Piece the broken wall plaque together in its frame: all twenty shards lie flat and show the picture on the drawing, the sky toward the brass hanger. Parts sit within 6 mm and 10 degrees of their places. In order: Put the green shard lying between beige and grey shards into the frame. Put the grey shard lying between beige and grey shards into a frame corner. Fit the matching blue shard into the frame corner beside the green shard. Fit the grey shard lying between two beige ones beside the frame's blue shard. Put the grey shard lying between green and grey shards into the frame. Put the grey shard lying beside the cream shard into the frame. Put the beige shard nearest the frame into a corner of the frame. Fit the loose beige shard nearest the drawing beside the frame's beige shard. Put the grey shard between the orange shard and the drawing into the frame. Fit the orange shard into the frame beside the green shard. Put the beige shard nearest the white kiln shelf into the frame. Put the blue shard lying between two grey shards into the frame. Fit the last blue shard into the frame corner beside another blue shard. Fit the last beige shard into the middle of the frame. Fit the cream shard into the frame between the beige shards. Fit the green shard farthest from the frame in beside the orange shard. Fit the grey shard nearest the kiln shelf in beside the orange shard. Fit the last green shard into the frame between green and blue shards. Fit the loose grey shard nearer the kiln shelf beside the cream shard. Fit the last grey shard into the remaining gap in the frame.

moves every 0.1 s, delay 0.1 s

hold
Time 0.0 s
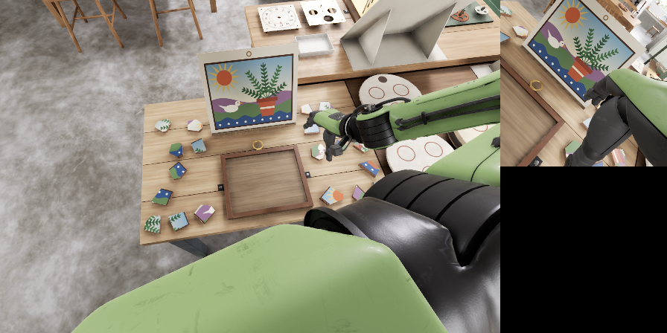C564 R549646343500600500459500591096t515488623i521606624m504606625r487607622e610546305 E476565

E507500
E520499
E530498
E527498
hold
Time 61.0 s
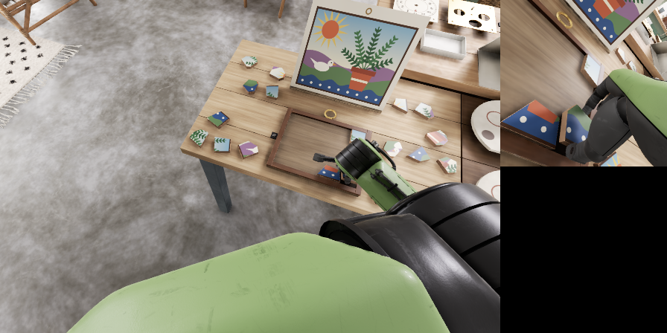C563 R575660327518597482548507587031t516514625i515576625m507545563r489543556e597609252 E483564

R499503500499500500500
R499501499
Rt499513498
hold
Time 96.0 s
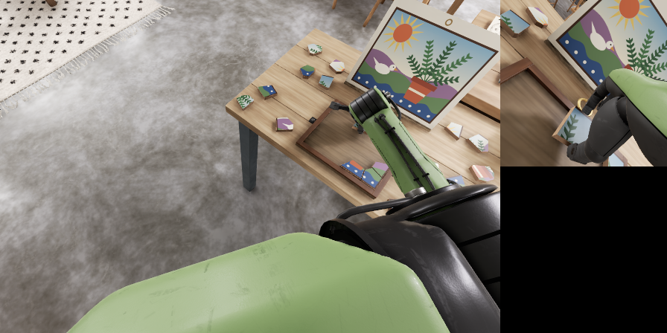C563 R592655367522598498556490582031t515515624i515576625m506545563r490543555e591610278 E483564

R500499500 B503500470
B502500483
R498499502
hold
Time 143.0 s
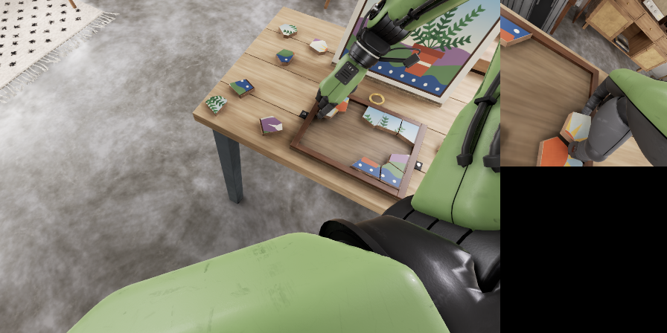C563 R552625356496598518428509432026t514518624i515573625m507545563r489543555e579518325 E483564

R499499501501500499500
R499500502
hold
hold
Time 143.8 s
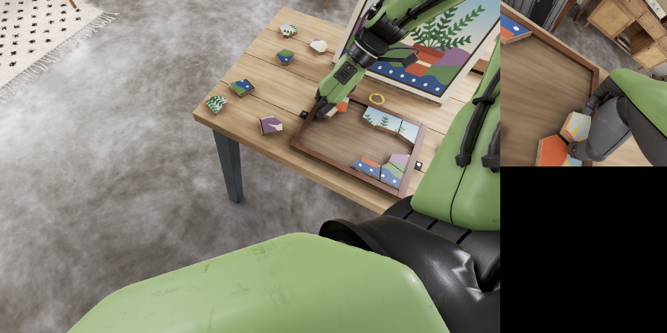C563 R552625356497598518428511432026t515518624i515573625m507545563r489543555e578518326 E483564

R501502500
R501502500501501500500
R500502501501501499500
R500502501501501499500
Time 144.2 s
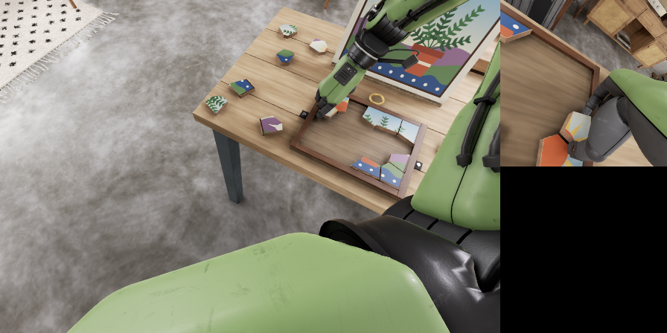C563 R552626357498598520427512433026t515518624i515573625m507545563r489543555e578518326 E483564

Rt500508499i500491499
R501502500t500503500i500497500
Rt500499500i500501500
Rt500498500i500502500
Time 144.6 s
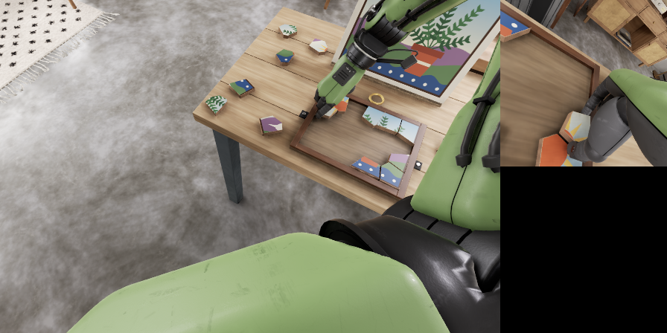C563 R551626357498598521427513433027t516517624i515574625m507545563r489543555e578518326 E483564

Rt500497500i500503500
hold
hold
hold
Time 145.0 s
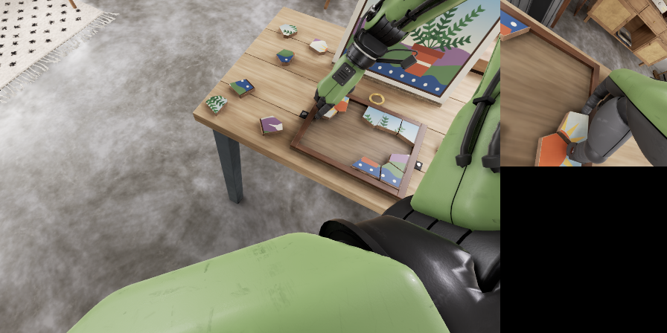C563 R551626357499598521427513433030t516516624i515577625m507545563r489543555e578518326 E483564

hold
hold
R500502500498499498500
R499502502497496496500t499498501
R498502504497490497500
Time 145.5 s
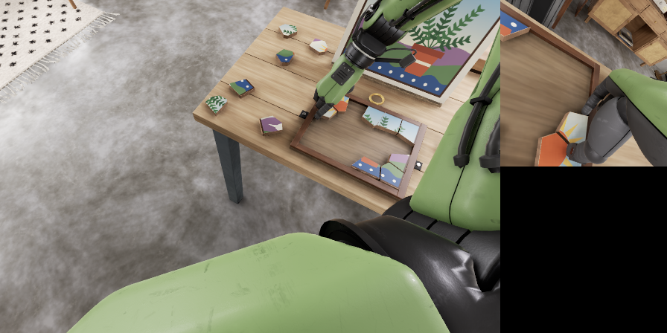C563 R551626358500598520428514433031t516515624i515577625m507545563r489543555e577517327 E483564

R499502506498486499500
R501502504499489500500t498500500
hold
hold
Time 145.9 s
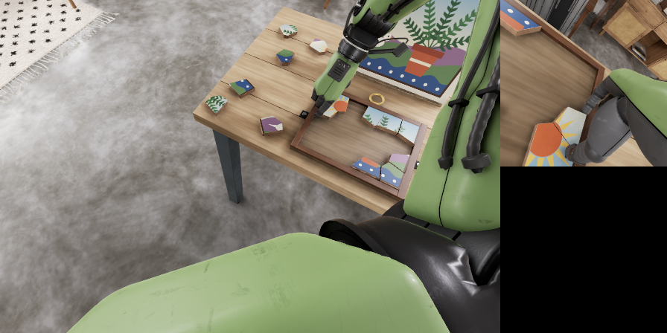C563 R550626360500598518439514422033t516513624i516578625m507545563r489543555e570518330 E483564

R501495499498500501500t498501499i499499499
R503489500497501502500
R509488502497506503500t500502500i500499500
R517490503497511503500t500497500i500506500m500499504r500499503
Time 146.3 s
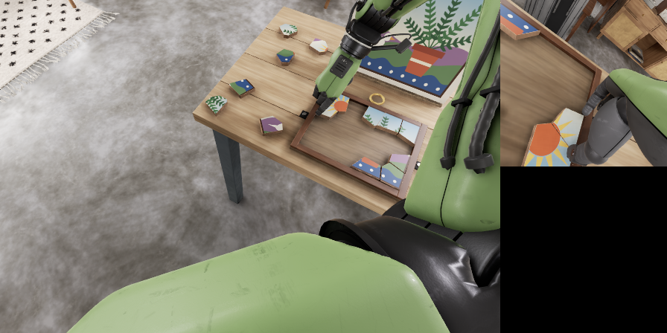C563 R551624359498599516437511423032t514514624i515577625m507545563r489543555e571518329 E483564

R529492506497518503500t500491501i500512501m500498507r501498506
R540493509496524503500m500498508r501497507
R552495509495528504500m500500506r501498506
R560495507496530504500m500501504r500500505
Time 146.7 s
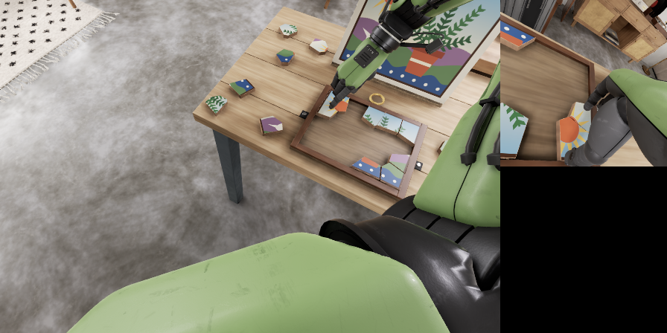C563 R568620362497599510415503448045t514506625i515588626m507543571r490540563e587522322 E483564

R564497504496529503500
R564499500497528503500m500500502
R564502497498528502500
R564503494498527501500
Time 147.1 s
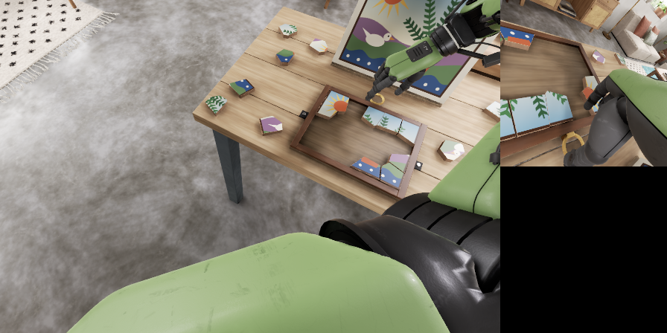C563 R591619363495600507402496482046t515505625i515588626m507544574r490541566e600529313 E483564

R564505490498527500500
R562506488499527500500
R562507487500528499500
R562507487501529497500
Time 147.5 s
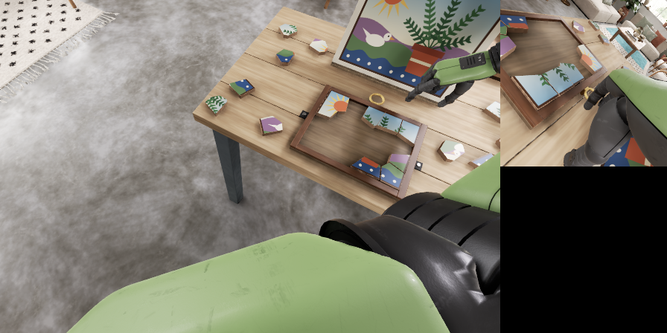C563 R621622358497600507404495527046t515505625i515588626m507543574r490541566e613540299 E483564

R562508490502531495500
R560508494503532494500
R555505502504532492500
R549502511506530491500
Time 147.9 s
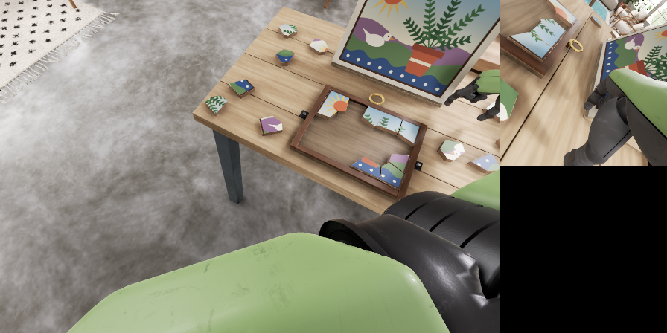C563 R643625355506599509422499562046t515505625i515588626m507543574r490541566e617546292 E483564

R538497518507525491500
R527495520506520492500
R517494520505515493500
R510494517505510495500
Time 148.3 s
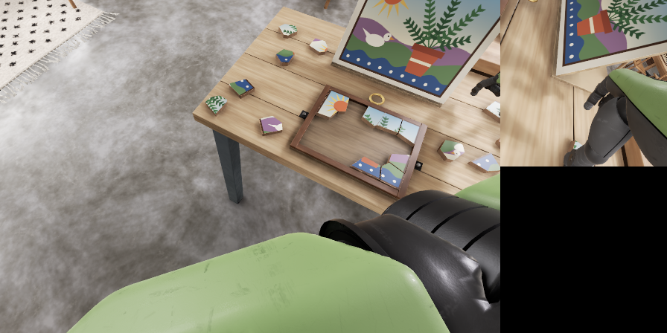C563 R659623361520597513447500585046t515505625i515588626m507543574r490541566e618547289 E483564

R505496510503505497500
hold
hold
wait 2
B501500499
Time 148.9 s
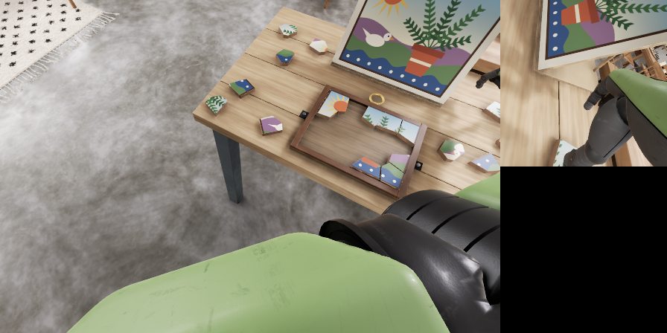C563 R661622365525596514453499588046t515505625i515588626m507543574r490541566e618547290 E483564

B509500489
B523499472
R500500502 B535498453
R501501501 B536498446
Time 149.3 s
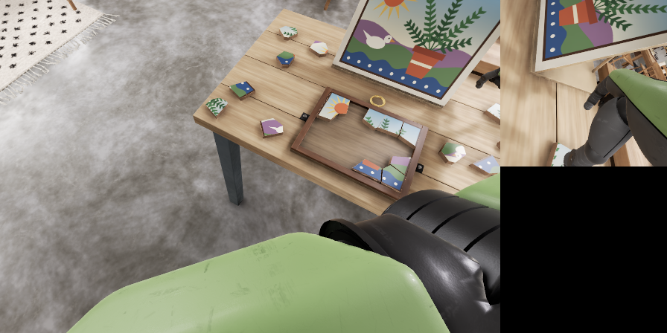C563 R661622365525596515453498588046t515505625i515588626m507543574r490541566e617547291 E483564

R502501499 B527498457
hold
R500498497
R498498499
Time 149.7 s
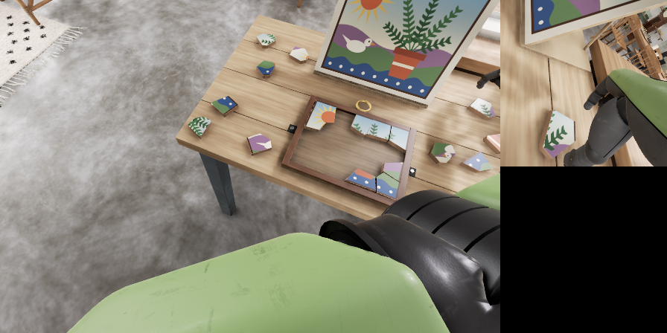C564 R661622364525596514453499588046t515505625i515588626m507543574r490541566e618547289 E483564

hold
hold
hold
hold
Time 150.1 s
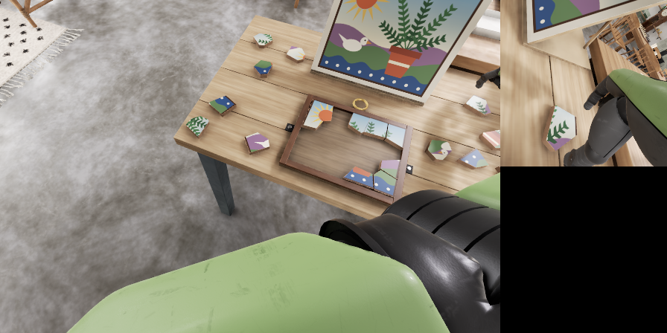C564 R661622365525596514453499588046t515505625i515588626m507543574r490541566e618547290 E483564

hold
hold
R497507498 B500500500
R494514495
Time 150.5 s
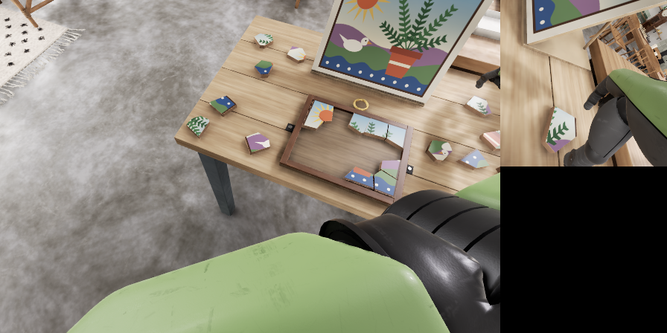C563 R661622365525596514453499588046t515505625i515588626m507543574r490541566e618547290 E483564

R494517494
R495515496501500499500t500502500i500497500
R497511498501500498500t500503500
R499508499501501498500i500496500
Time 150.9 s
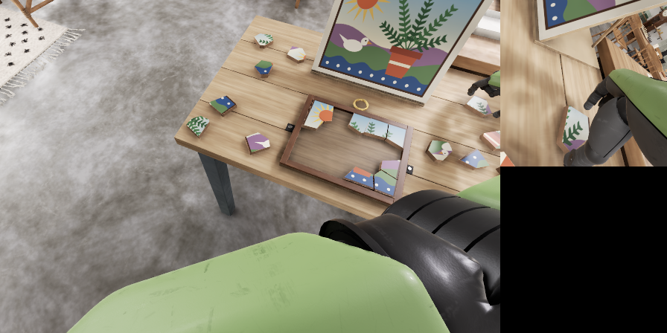C563 R659628363525596515453499588045t515505625i515588626m507543574r490541566e618549288 E483564

R499504500t500503500i500496500
Ri500496500
Rt500503500i500496500
R500500500i500496500
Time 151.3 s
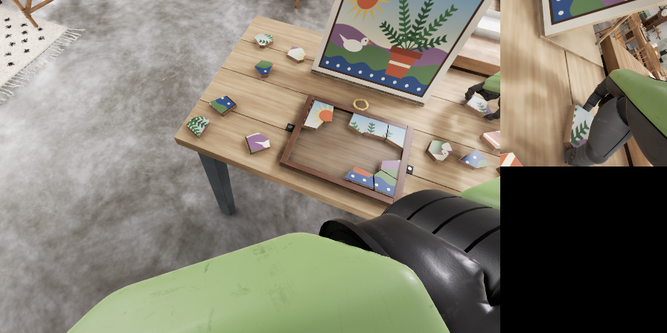C563 R658631363527595515454499589040t515509625i515583626m507543574r490541566e619549287 E483564

Rt500498500i500501500
Rt501502500i501497500
Rt501507499i501492499m500500497r500500498
Rt501511499i501488499r500500497
Rm500500497
Rt500513499i500488499m500500497r500500497
Rm500500497r500500497
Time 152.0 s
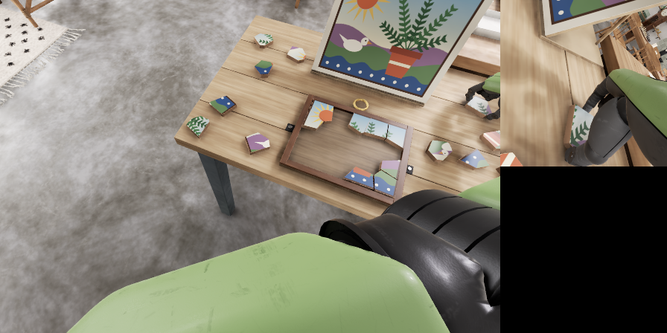C563 R659631363527595515454499589037t515510624i515580625m507544571r490541563e619549287 E483564

R499499501m500500497
Ri501487498m500500497r500500497
hold
Rm500500497r500501497
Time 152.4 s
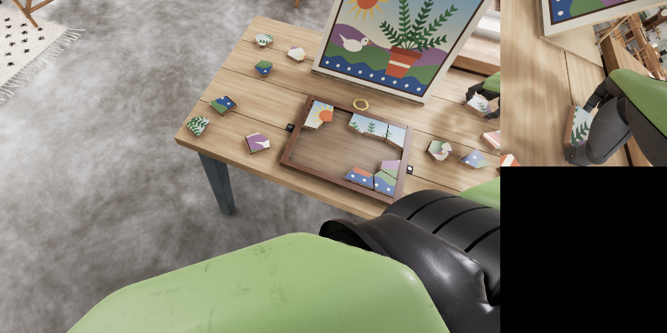C563 R658631363527595515454499589036t515510624i514580625m507544567r490541559e619549287 E483564

hold
R500498500i502488499m500500497r500501498
R500493500e500494500
R500486500e500486500
R499479499m500501499r500501499e500480500
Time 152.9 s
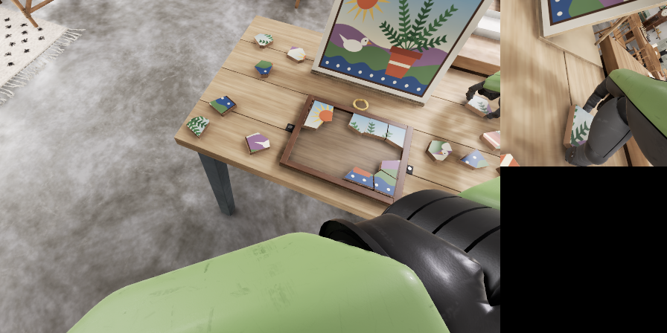C563 R658630363527595515454499589036t515510624i515580625m507544564r490542557e619549287 E483564

R499474499e500477501
R499471499e499475502
R499472499e499476502
R499474499e500476501
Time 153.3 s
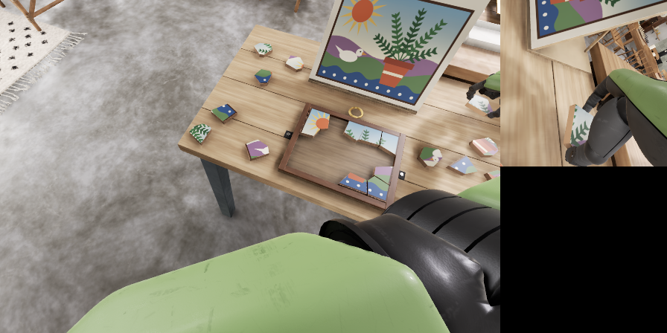C563 R658629363526595515453499588037t515510624i516580625m507545563r490543556e619549288 E483564

R499476499e500477500
R499476499e500477500
R499476499e500477500
R499476499e500477500
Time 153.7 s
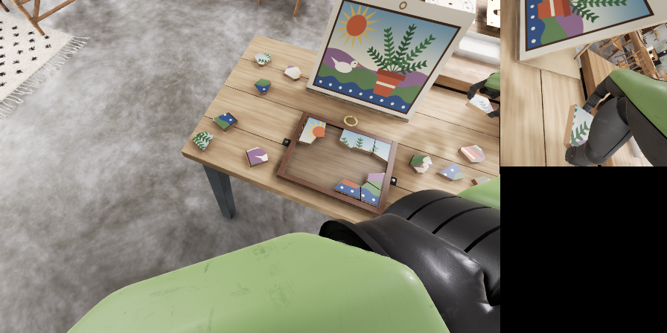C563 R659629363526595515453499588037t515510624i516580625m507545563r490543556e618547288 E483564

R499476499e500477500
R499476499e500477500
R499480499e500478499
R499487499e501484499
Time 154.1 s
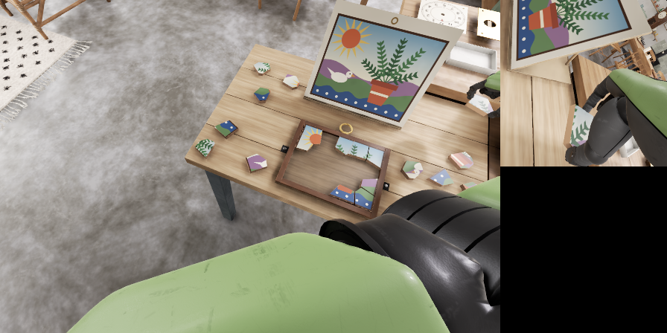C563 R659630363526595515453499589037t515510624i516580625m507545563r490543556e619548287 E483564

hold
hold
R500501501
R499505500500502499500
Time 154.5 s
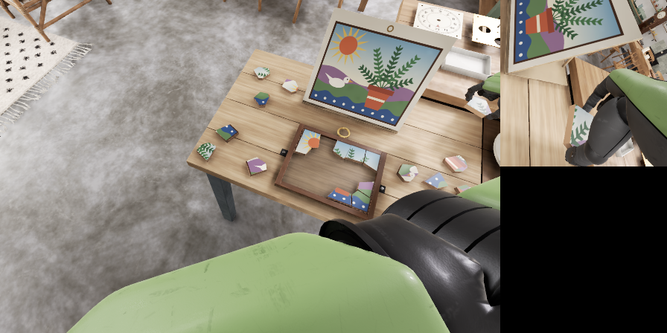C563 R658631363527595515454499589037t515510624i516580625m507545563r490543556e619549287 E483564

R496511499500505499500
R494517499500508499500
R493521498500510498500
R490526496501513497500
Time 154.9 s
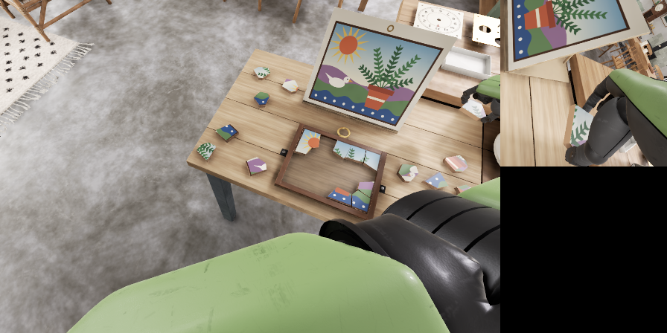C563 R657636363529595513461499592037t515510624i516580625m507545563r490543556e619550286 E483564

R487529493502515496500
R484528491502517496500
R483525488503518496500
R482523485503518496500
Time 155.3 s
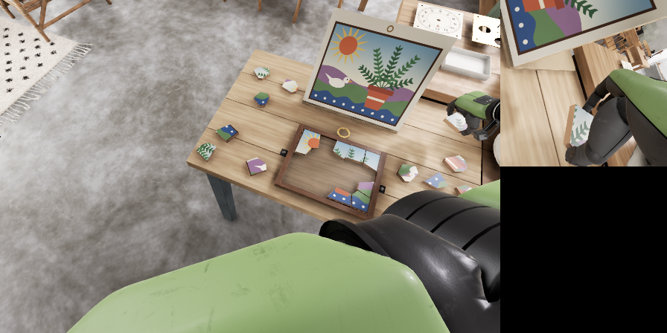C563 R651648359537593507483499599037t515510624i516580625m507545563r490543556e620553283 E483564

R481519482504518496500
R479515479504518496500
R478511475505519497500
R477507471505519497500
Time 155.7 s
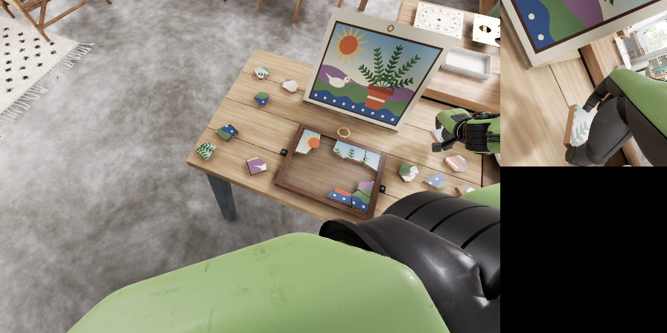C563 R645655352542591503506494600037t515510624i516580625m507545563r490543556e621555280 E483564

R477504467505520497500
R476501463505520497500
R475501459506521498500
R473500454505522499500
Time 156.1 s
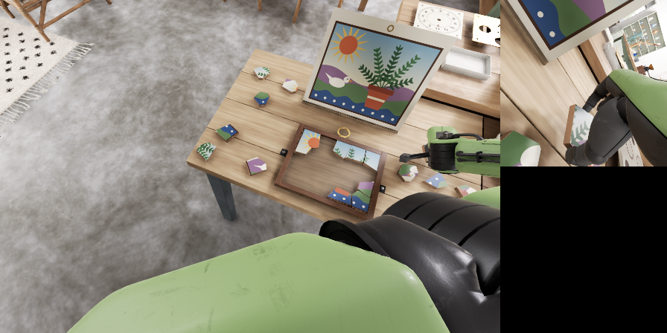C563 R635657339546589497534486593037t515510624i516580625m507545563r490543556e622557277 E483564

R472498451505523499500
R471496448505524500500
R470495447505524501500
R470495448504523502500
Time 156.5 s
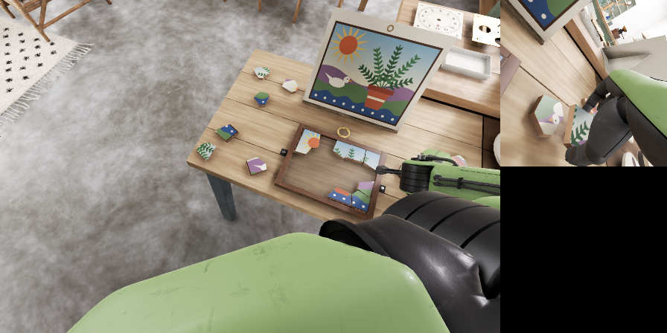C563 R623656319544589489562479576037t515510624i516580625m507545563r490543556e622567265 E483564

R472496451503521503500t501512499i500488499
R477497458503518503500
R482498467502515503500
R485499476501511502500
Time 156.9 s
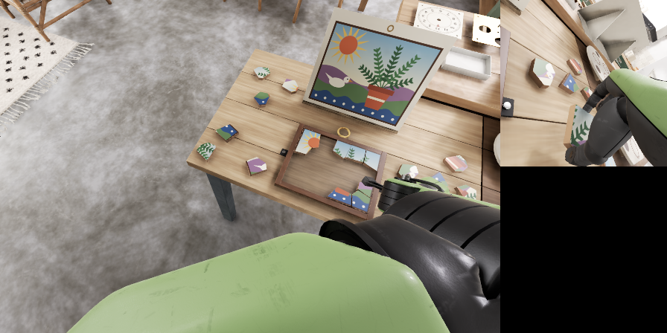C563 R611654299536592483582478553037t515510624i515580625m507545563r490543556e620575252 E483564

R488500483500508502500
R494500490500504501500
hold
hold
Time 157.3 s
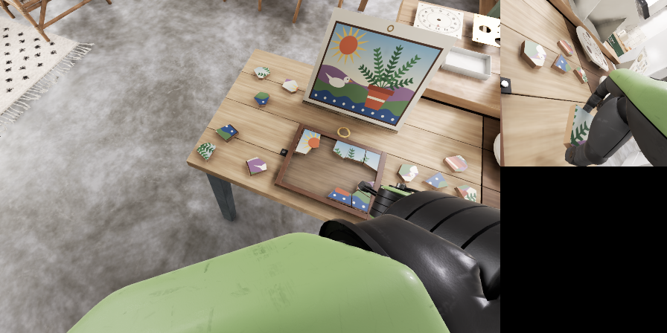C563 R607654291531593480588479542037t515510624i515580625m507545563r490543556e618579246 E483564

hold
R499500500
B501500501
B505500511
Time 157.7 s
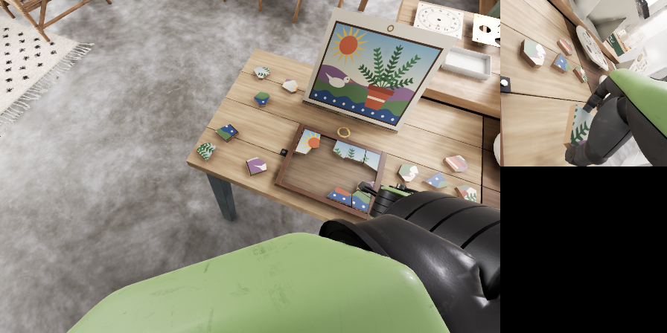C563 R606654291531593480588480542037t515510624i515580625m507545563r490543556e618579246 E483564

B513500528
R499500503 B522501546
B527501556
B528501557
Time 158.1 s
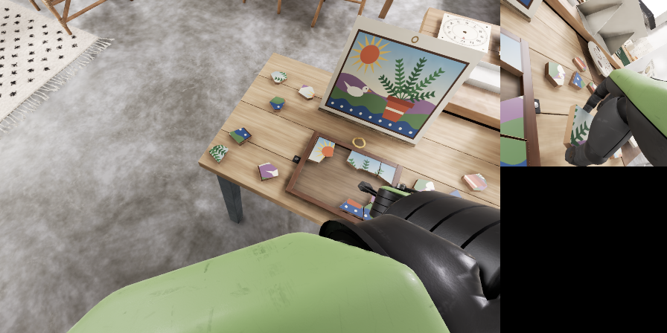C563 R606654291531593480588480542037t515510624i515580625m507545563r490543556e618579243 E483564

B524501549
B516501535
R500499497 B507500515
R501499496
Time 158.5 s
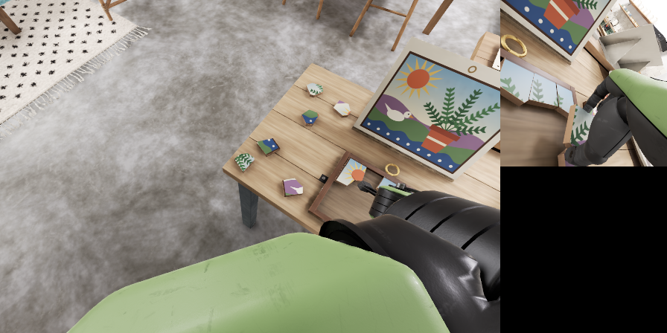C564 R607654291531593479588480542037t515510624i515580625m507545563r490543556e618580244 E483564

hold
hold
hold
Rt499512499
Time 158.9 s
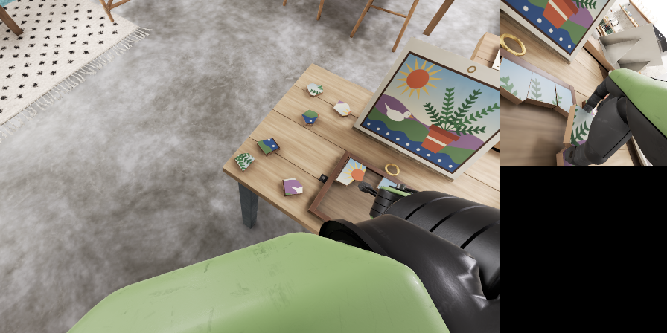C563 R606654291531593480588479542037t515510624i515580625m507545563r490543556e618579246 E483564

R499501503
R498503505499501501500
R496505507
R495505507499501501500
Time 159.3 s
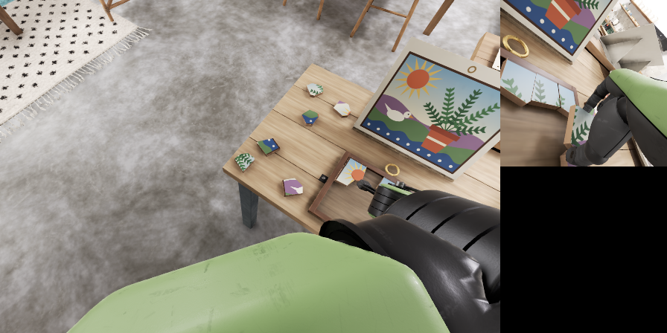C563 R606655292530593479589480542037t514511624i515580625m507545563r490543556e617581246 E483564

R497505505499501501500
R499505502499500501500
R500506500500500501500
R500505500500500501500
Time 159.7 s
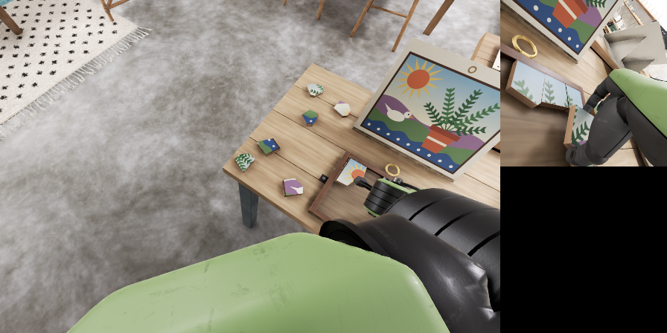C563 R605657294529593477589483541037t514511624i515580625m507545563r490543556e615586245 E483564

R500505500500500501500
R500505500500500501500
hold
R500501500
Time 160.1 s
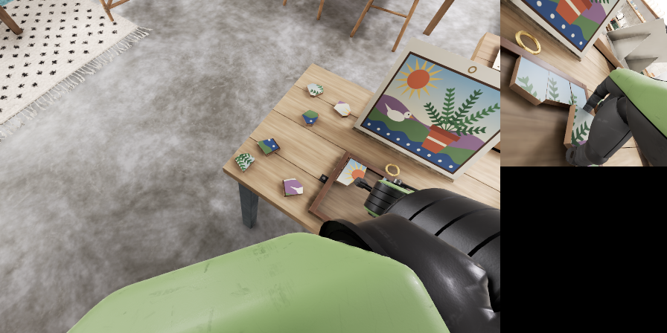C563 R605659294527593477590484541037t514511624i515580625m507545563r490543556e614586244 E483564

R501500499
R502500499
R502500499
hold
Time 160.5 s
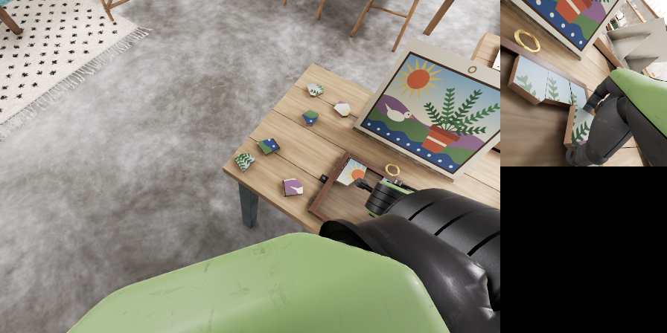C563 R606659293527593477590484541037t514511624i515580625m507545563r490543556e614586244 E483564

R501499499
hold
R500499500500500500500
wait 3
R501500499
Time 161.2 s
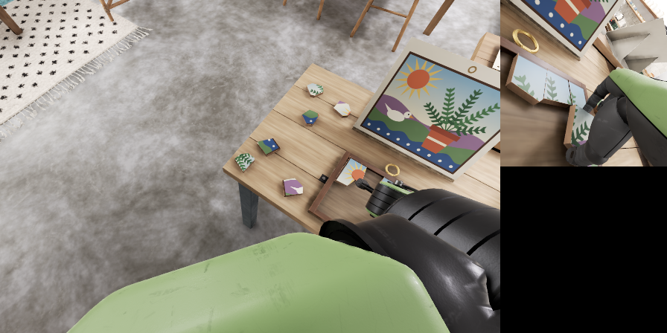C563 R606659293528593477590483541037t514511624i515580625m507545563r490543556e615585244 E483564

R502501498500501500500
R502501498
R501501499500501500500
hold
